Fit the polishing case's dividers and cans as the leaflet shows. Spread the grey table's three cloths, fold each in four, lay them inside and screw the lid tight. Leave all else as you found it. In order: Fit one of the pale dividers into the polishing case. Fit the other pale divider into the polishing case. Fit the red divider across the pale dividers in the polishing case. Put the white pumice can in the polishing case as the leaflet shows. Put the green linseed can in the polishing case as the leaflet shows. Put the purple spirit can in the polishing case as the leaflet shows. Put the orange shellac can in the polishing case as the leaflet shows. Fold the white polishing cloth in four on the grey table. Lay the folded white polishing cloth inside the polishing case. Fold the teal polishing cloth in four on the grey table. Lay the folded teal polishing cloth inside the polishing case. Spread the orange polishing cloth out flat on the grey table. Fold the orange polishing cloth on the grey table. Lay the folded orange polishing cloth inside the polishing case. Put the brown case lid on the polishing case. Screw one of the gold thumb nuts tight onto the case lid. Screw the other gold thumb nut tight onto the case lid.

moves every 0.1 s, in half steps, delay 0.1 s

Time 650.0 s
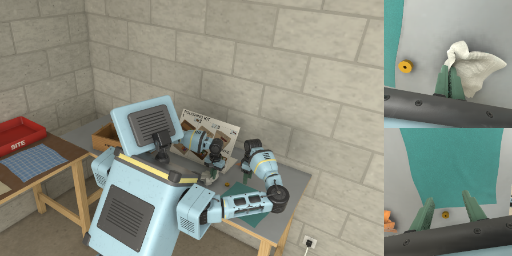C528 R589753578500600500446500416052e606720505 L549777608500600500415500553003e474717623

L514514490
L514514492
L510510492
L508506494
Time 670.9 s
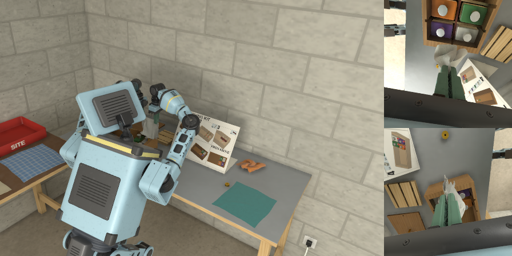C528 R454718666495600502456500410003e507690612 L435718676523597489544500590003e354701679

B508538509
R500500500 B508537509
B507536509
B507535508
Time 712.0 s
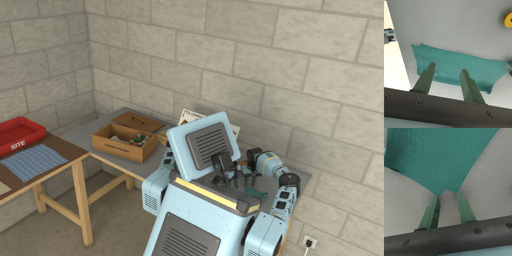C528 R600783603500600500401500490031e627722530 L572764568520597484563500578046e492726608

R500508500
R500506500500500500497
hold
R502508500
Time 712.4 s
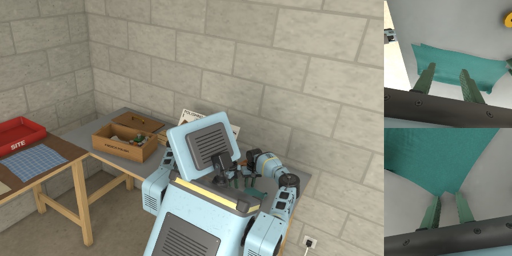C528 R600783603500600500401500490028e627722530 L572764568520597484563500578046e492726608

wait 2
R502506500500500500497
hold
R502508500500500500497
hold
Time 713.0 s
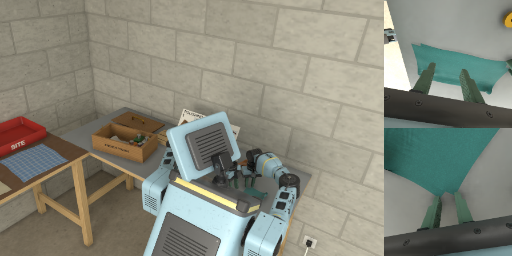C528 R600783603500600500401500489023e627722530 L572764568520597484563500578046e492726608

R502506500500500500497
hold
R500508500500500500497
hold
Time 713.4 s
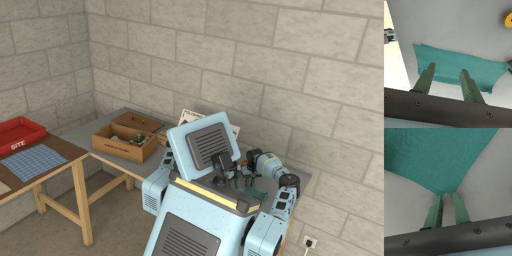C528 R600783603500600500401500490017e628722530 L572764568520597484563500578046e492726608

R500506500498500500497
hold
R502506500500500500497
hold
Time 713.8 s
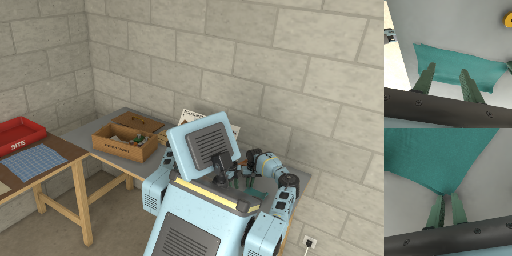C528 R600783603500600500401500489012e627722530 L572764568520597484563500578046e492726608

R502506500500500500497
hold
R500506500500500500497
hold
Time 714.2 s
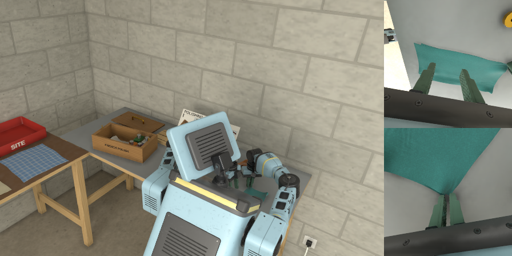C528 R600783603500600500401500489000e627722530 L572764568520597484563500578046e492726608

R500506500500500500508
hold
hold
hold
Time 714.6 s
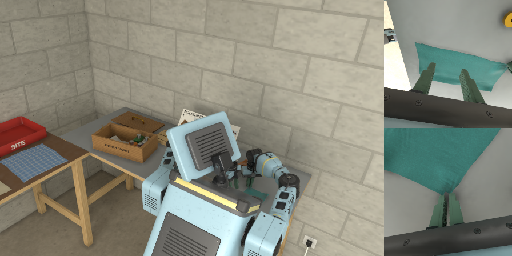C528 R600783603500600500401500489007e627722530 L572764568520597484563500578046e492726608

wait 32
R500504500
R502498500
R502490498
R502480494500498500506
R506472486502492500500e516476488
R511470476502486500511
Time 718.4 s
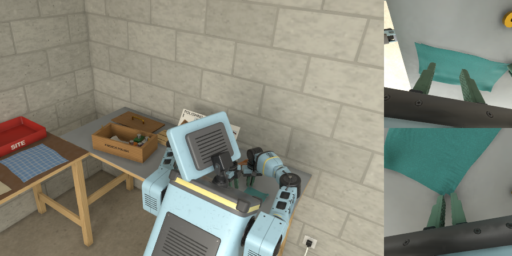C528 R600780601500600500401500486013e629719529 L572764568520597484563500578046e492726608

R517470462502478500500
R521474451502472500511
R526472445502468502500
R524472443500466502509 L502500502
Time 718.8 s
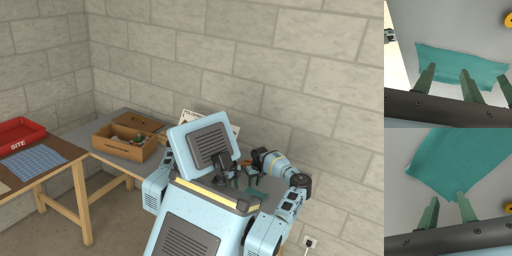C528 R605773591499600502406500467034e640715520 L572764568520597484563500578046e492726608

R520474441500466500500 L506502504
R512480440502466500504e543486451 L508506508
R502488436502466502500e537486455 L512508510
R490496434500466502500 L516508514
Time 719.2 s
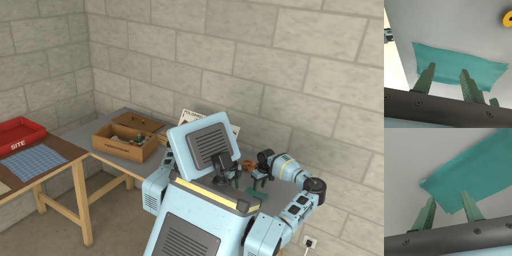C528 R608769578498600504418500443047e650712510 L574765570520597484563500578046e493727608

R480500433500466502500 L520510515
R474508435500470502500 L520512513
R475508447500476500500 L520512513
R481506461500482500500 L520514513
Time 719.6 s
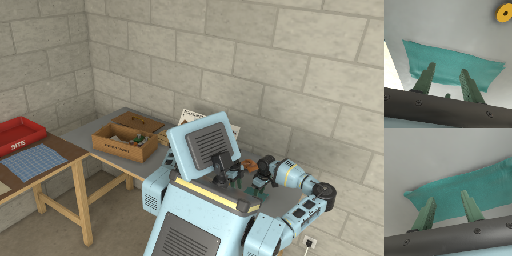C528 R603770564496600504433500426047e655713503 L579767572520597484563500578046e496728608

R489502478500488502500 L520514511
R494502488 L518512508
R498502496498498500500 L514508506
L510506504
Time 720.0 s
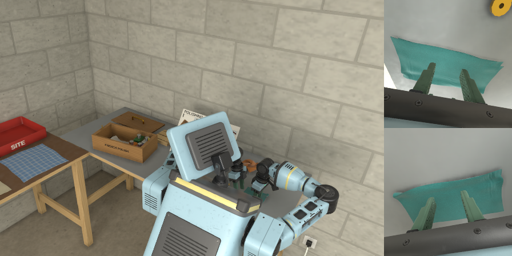C528 R601770561496600504437500422047e656714501 L582770574520597484563500578046e499730607

hold
R500500500 L502500500
hold
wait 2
R500504500 L502504500
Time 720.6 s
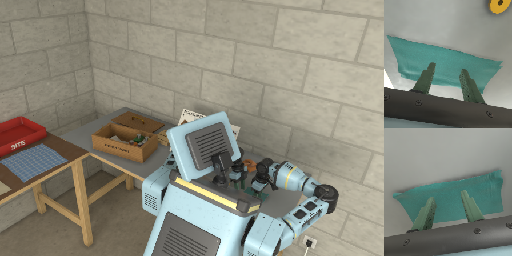C528 R601770561496600503437500422047e656714502 L583770575520597484563500578046e499730607

R498510502e498498502 L502510500
R498518504 L504516498
R496522504 L506522498e506504498
R496528504 L506526498
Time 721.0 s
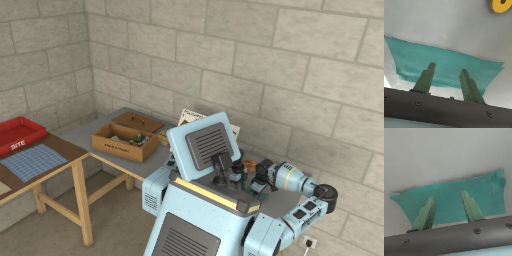C528 R600774561496600503437500422047e656714502 L584774574520597484563500578046e500731607

R496532506 L506530496
R498530506 L506530496
R498526504500498500500 L504524498500498500500
R498522502 L502520500
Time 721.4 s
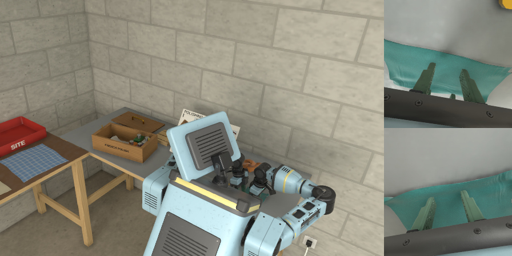C528 R600780562496600503438500422047e655718504 L585780574520597484563500578046e501734607

R498516502 L502516500
R500512500 L502512500
R500512500 L500510500
R500508500 L500506500
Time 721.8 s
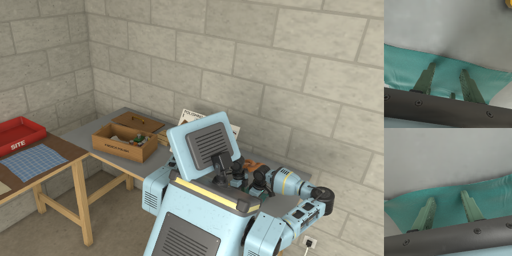C528 R600783562496600503438500422047e655720505 L586782574521597484562500578046e501736606

R500508500 L500508500
hold
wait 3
R500508500502500500497 L500508500500500502497
hold
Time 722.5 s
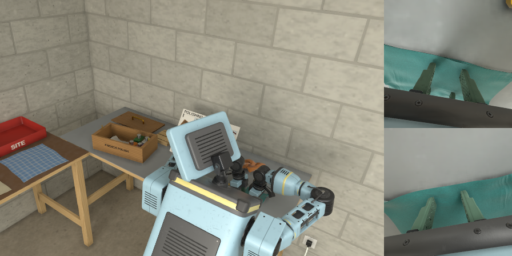C528 R600783562496600503438500422047e655720505 L586782574521597484562500578046e501736606

R500508500500500500497 L500508500500500500497
hold
R502508502500500500497 L500508500500500500497
hold
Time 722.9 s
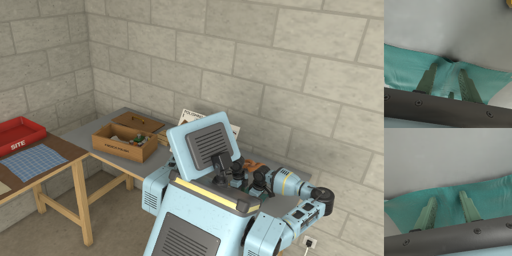C528 R599783562495600503438499422039e655720505 L586782574521597484562500578038e501736606

R502508502502500500497 L500508500500500502497
hold
R502508500500500500497 L500508502500500500497
hold
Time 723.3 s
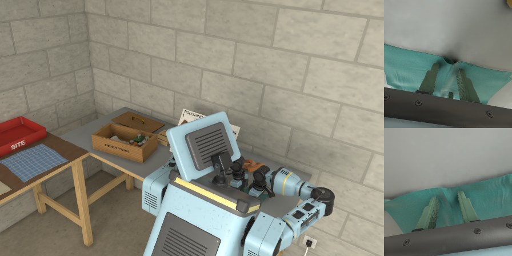C528 R600783562495600504438500422034e655720505 L586782573520597484562500578032e501736606

R502508500500500498497 L500508502500500500497
hold
R502508500500500500497 L500508500500500502497
hold
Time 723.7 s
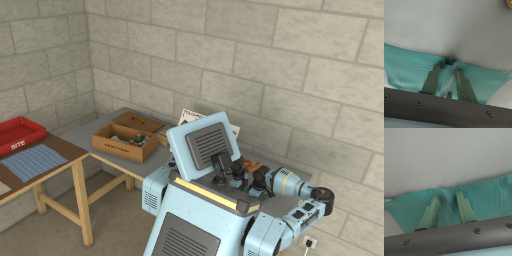C528 R599783562496600503438500422029e655720505 L585782574521597484563499578027e501736606

R502508502500500500497 L500508502500500500497
hold
R502508500500500500497 L500508500500500500497
hold
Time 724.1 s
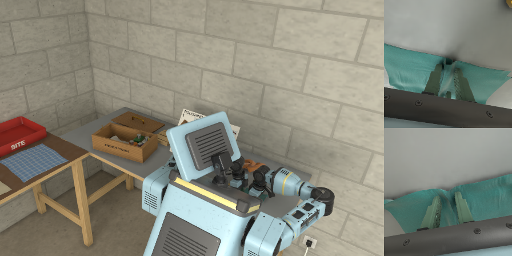C528 R599783562495600503438500422023e655720505 L586782574521597484563499578021e501736606

R502508500500500500497 L500508502500500502497
hold
R502508500500500500497 L500508500500500500497
hold
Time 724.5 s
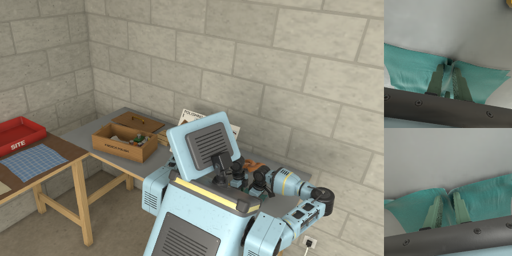C528 R600783562495600503438500422018e655720505 L586782574521597484563499578016e501736606

R502508500500500500497 L500508502500500502497
hold
R502508500500500500497 L500508502500500500497
hold
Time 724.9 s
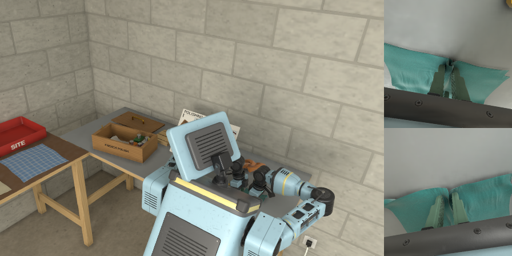C528 R599783562495600504438500422014e655720504 L586782574520597484563500578012e501736606

R502508500500500498497 L500508500500500500497
hold
R502508500500500500497
hold
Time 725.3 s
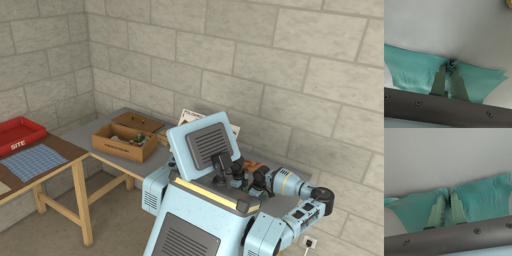C528 R599783562496600504438500422010e655720505 L586782574521597484563499578011e501736606

hold
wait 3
R502508500498500500497 L500508500498500502497
hold
L500508502500500500497
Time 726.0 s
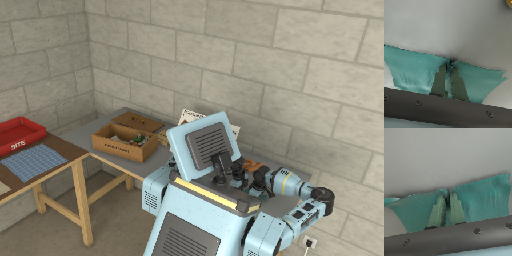C528 R600783563496600504438500421008e655720505 L586782574520597484563500578010e501736606

R502508500500500500497
hold
hold
R502508498498502500497 L500508500500500502500
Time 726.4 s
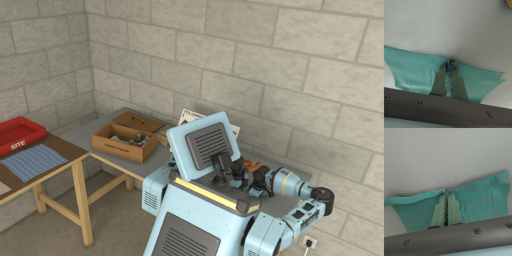C528 R599783563496600504438500421003e655720505 L586782574521596484563499578010e501736606

hold
hold
R502508498500500500504
hold
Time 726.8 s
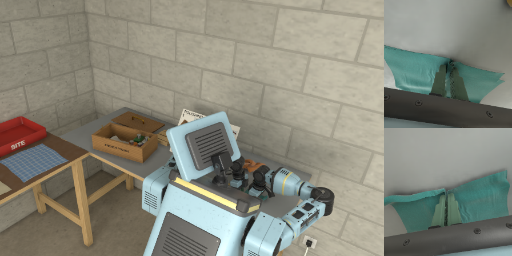C528 R599783563496600504438500422002e655720505 L586782573521597484563499578010e501736606

hold
R502506498498500500500 L498506502
R502502498 L498502502
R502494498 L500496502
R502486498 L500488500
